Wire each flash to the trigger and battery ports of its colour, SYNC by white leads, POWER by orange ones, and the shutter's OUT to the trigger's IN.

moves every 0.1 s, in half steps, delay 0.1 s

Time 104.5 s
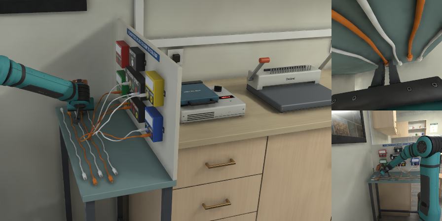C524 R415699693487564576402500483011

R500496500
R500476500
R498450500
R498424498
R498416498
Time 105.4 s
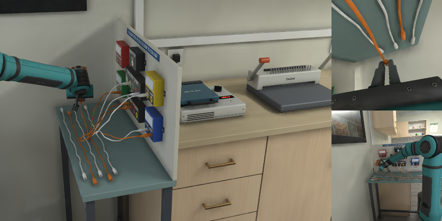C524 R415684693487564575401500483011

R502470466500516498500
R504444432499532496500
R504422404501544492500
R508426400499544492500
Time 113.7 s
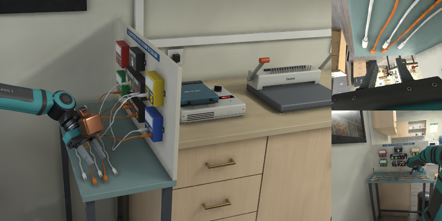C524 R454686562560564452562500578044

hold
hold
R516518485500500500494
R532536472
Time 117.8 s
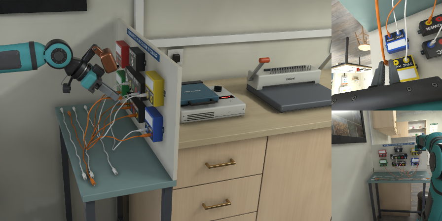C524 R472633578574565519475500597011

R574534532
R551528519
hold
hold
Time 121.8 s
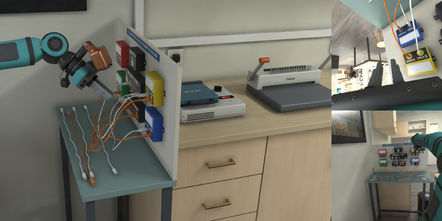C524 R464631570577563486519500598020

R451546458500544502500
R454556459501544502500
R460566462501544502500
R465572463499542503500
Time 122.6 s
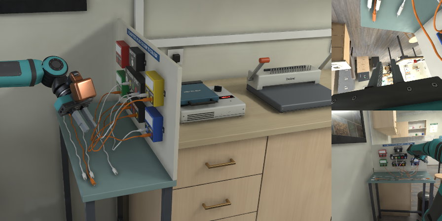C524 R450658555555564446571500571020

R496598484501542501500
R502600489500540503500
R504602491500534503500
R506596492499526502500
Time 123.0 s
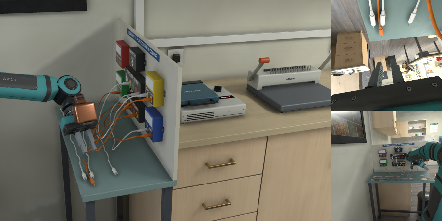C524 R450677553539564434586500550020

R501566494500516500500
hold
hold
hold
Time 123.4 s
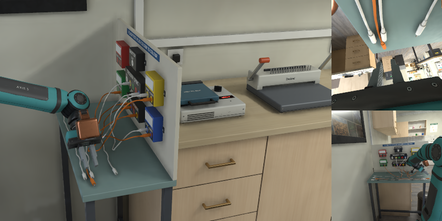C524 R450686552534564431590500544020

hold
R500522496502500496500
R501544494504500491500
R504554493505500489500
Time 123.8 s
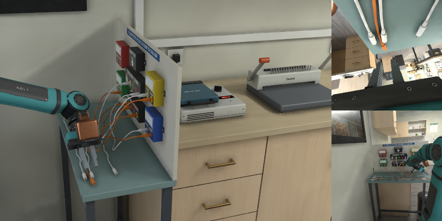C524 R450689552535564432590497544020

R501548494
R500538496502500496500
R498528499
R498516499
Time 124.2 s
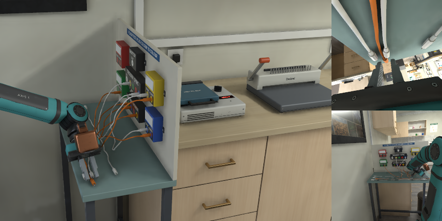C524 R451698551538564433590494544020

hold
hold
R498498499502500501479
hold
hold
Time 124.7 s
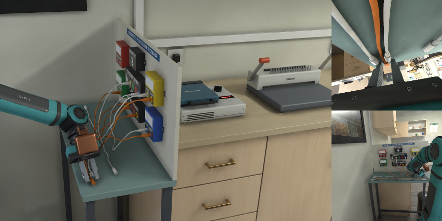C524 R451698551537564433590494544020

hold
hold
hold
hold
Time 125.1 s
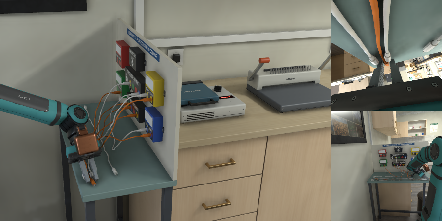C524 R451698551537564433590494544010

hold
R498496499
R498478499
R497458501
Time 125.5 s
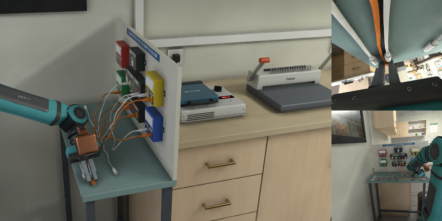C524 R451698551537564433590494544010

R496436505
R494428508
R496448507
R498474504
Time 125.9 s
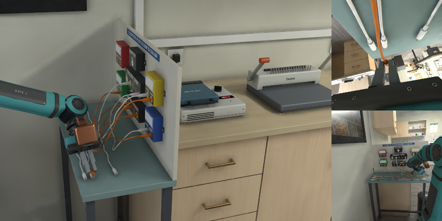C524 R450688552537565433590494544010

hold
hold
hold
R471468504500484500500
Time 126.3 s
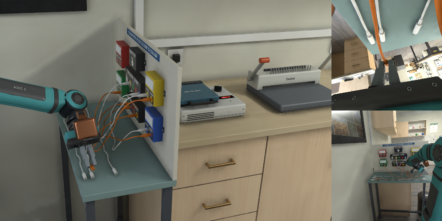C524 R450685553537564433590494544010

R445438513500468500500
R425418522500456500500
R432420531500456500500
R445426546499456502500
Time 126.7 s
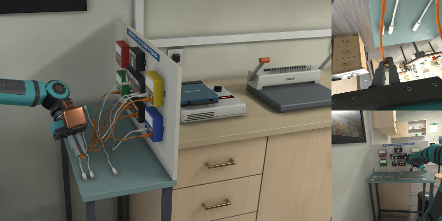C524 R439673556552564443577494564010

R456430559499456502500
R466436573499456501500
R476440584499456501500
R484448594498456501500
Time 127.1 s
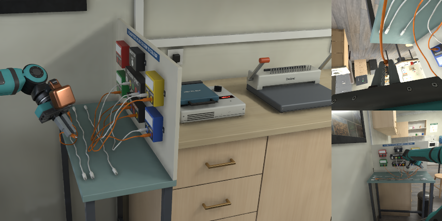C524 R432660569565564459556496583010

R492452599499456503500
R499460604499456503500
R506466608498454501500
R515474613500454500500
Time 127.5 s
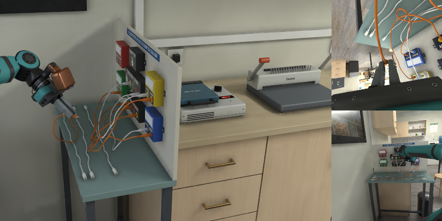C524 R431652588574564478530498595010

R521480613500454500500
R529490614500456500500
R534498612500456500500
R541510607500456500500
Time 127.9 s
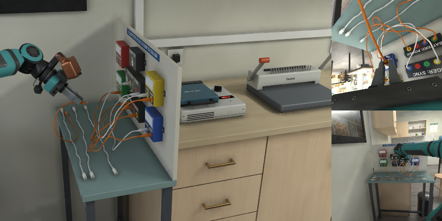C524 R435650609577564500502499600010

R548520601498454500500
R557532595498456500500
R565538587500458500500
R583542574500470498500
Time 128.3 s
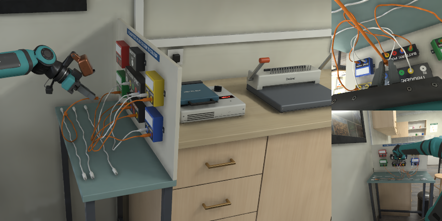C524 R445655627573565520474500596010

R594542557501482498500
R593548537
R579552517
R552556498
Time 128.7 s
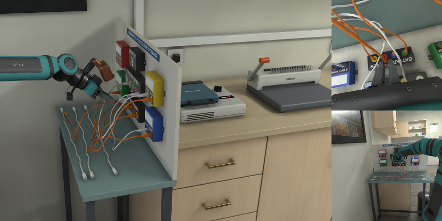C524 R462664636572565526466500594010

R528556487
R511538487
R503516492500498500500
hold
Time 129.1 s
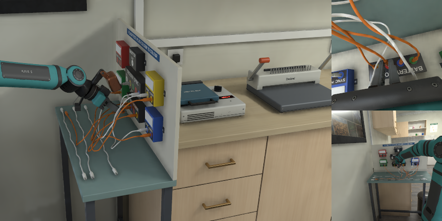C524 R466672634572564526466500594010

hold
hold
hold
hold
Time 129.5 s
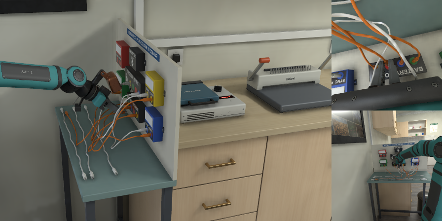C524 R466672634572564526465500594010

hold
R517498506
R536498513
R537498514
R524498509
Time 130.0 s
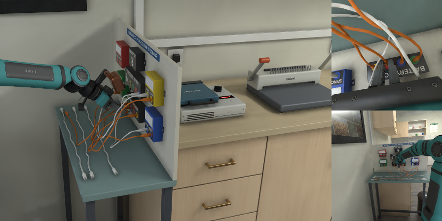C524 R471672636572565526465500594010

R511496504
R511498504
R519498507
R524498509502500501500
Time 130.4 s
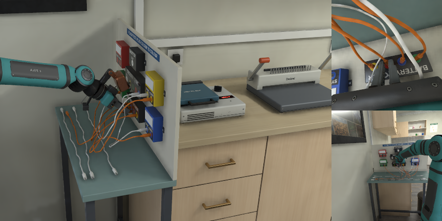C524 R473672637572564526466501594010

R521498508
hold
R502498501
R494498498
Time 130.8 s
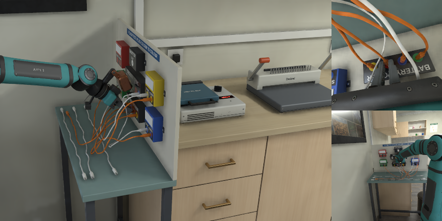C524 R475672637571565526466500594010

R492498497
hold
R492496497500500500500
hold
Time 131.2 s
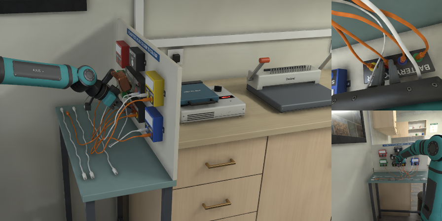C524 R475672637572564526466500594010

hold
R496496499500500500511
hold
hold
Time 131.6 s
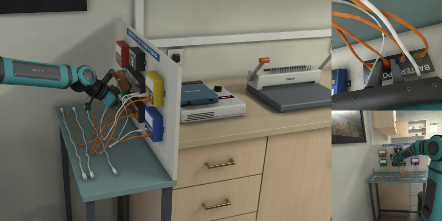C524 R474672637572564526466500594021

R494494498
R476474491
R453450478500502500512
R435436457500506500500
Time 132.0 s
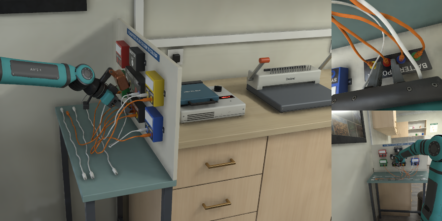C524 R470668636572564526466500594033

R429438438500512500500
R429446424500518500500
R430452416500522500500
R434454412499526502500
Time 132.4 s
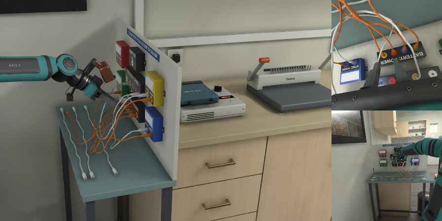C524 R459658625574564520474500597033

R436456408500528502500
R440458404500532500500
R445462400500536500500
R452468400500538500500
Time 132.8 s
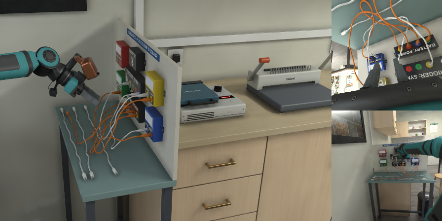C524 R446649605577564504496499600033

R462474402498540502500
R472484404498542500500
R481492411498544500500
R490500419498544500500
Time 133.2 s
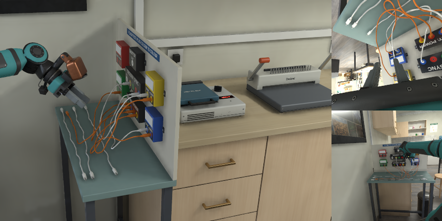C524 R440646587575564484522499598033

R498510427498544500500
R510522435498544501500
R519536444500542500500
R532552455500542500500
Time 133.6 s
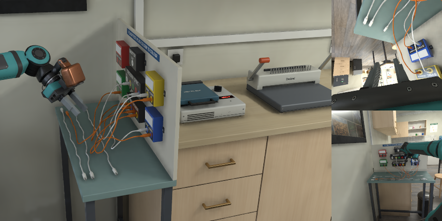C524 R441650574568564464548499588033

R539568467498542501500
R549584488498536501500
R553594508498528501500
R554598525500520500500
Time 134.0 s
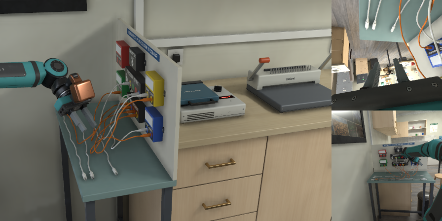C524 R449665571557564449567500574033

R551598532500514500500
R549594525500508500500
R544586513500504500500
R527556501
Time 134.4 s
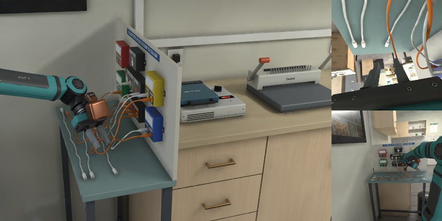C524 R459683576553564445572500569033

R511524500
hold
hold
R499498499
hold
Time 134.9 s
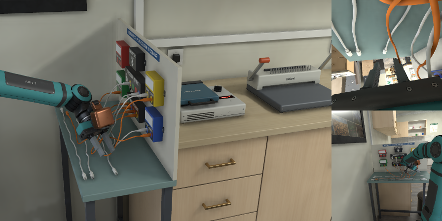C524 R461686576553564445572500569033

R507508490500500500495
R521526476
R532542464
R533548463
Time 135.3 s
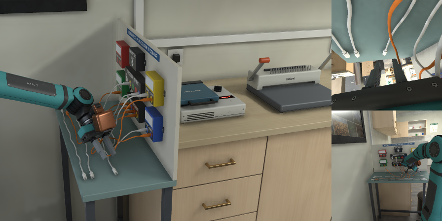C524 R464691572553564445572500569028

R525542471
R512538484
R503526494
R500514500
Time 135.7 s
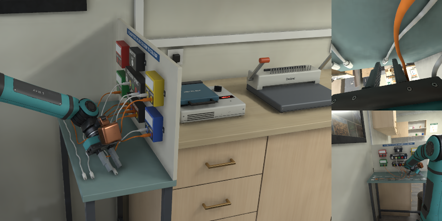C524 R468698569553564445572500569028

R497502500
hold
hold
R499500499500500500472
hold
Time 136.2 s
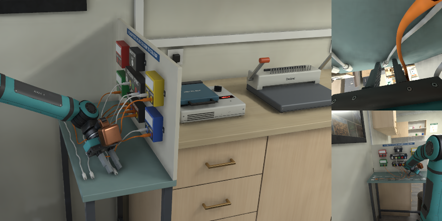C524 R468699569553564445572500569025

hold
hold
R494488503
R489464509
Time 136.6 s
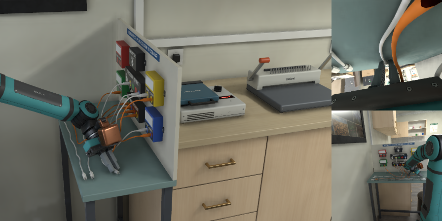C524 R468698569553564445572500569011

R475440523
R460430539
R460444542
R474468524
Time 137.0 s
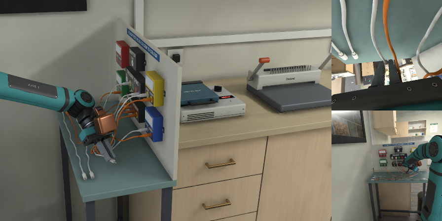C524 R462687575554564445572500570011

hold
hold
hold
R459496488501496501500
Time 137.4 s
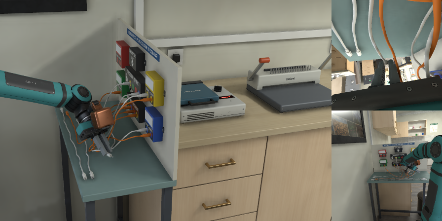C524 R461686576553564445572500569011

R418494479500490500500
R387488473501484499500
R383484478500482500500
R389474491501480501500
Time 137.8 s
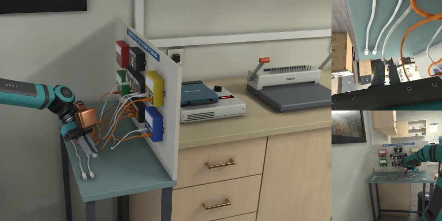C524 R446685572557564449567500574011

R396460508501474502500
R410444529501468502500
R429432548501464502500
R452422565501462502500
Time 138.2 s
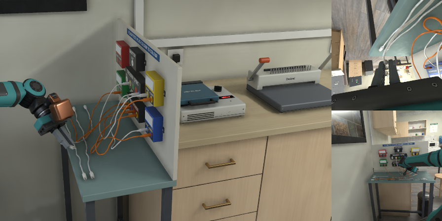C524 R425675576567564462550500587011

R473420578500460500500
R494420588500458500500
R510422591500458500500
R524428595500458500500
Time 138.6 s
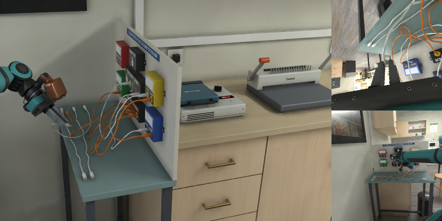C524 R423661592574564480526500597011

R536432596500460500500
R549438594500462500500
R558444591502462500500
R568452590502462498500
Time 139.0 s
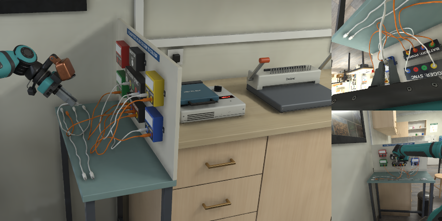C524 R431650609576565499501500600011

R575458587502464498500
R582464583502464498500
R586472580500466498500
R591486574500468498500
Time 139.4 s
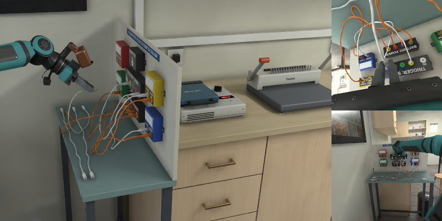C524 R443644623575565515480500598011

R591500568500474498500
R589516554502482499500
R581526537
R553522519
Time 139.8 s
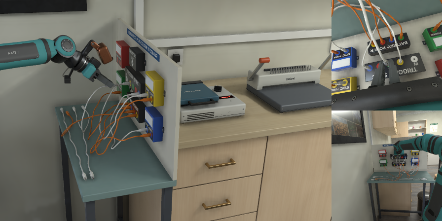C524 R461646636572565526466500594011

hold
R503498499
hold
R500498500
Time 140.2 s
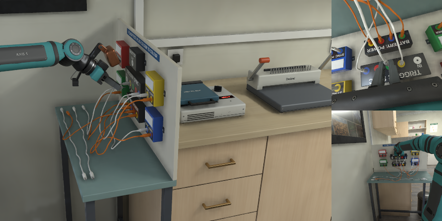C524 R464647636572564527466500594011

hold
hold
hold
R519498507
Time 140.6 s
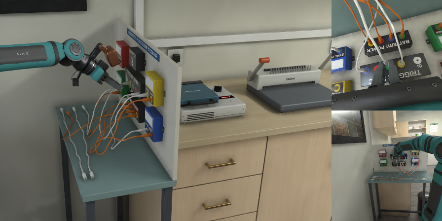C524 R464647637572564527466500594011

R536496513
R537498516
R524498509
R516496504
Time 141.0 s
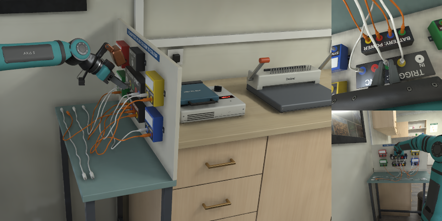C524 R470647639572564527466500594011

R514496503
R523498508
R528498510
R524498509
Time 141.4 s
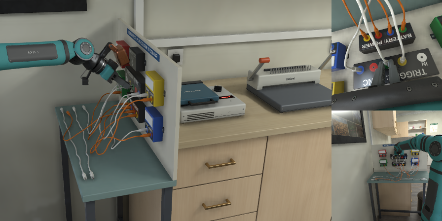C524 R474647640572565526466500594010

R513498505
R504496501
R494496498
hold
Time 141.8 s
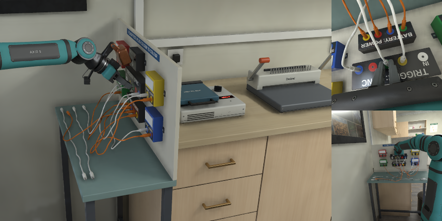C524 R474647640571565526466500594010

R494496498501500498500
R494496498
hold
hold
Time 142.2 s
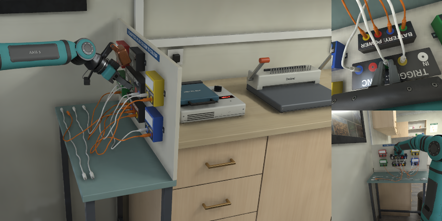C524 R474647640572564526466500594010

R496496499500500500510
R498496499
hold
R494494498
R471472492500496500500
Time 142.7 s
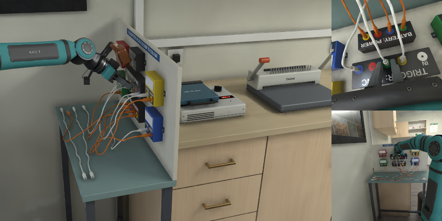C524 R474647640572564526466500594020

R448448485500492500500
R436442489500480500500
R440458500500468500500
R450478515500458500500
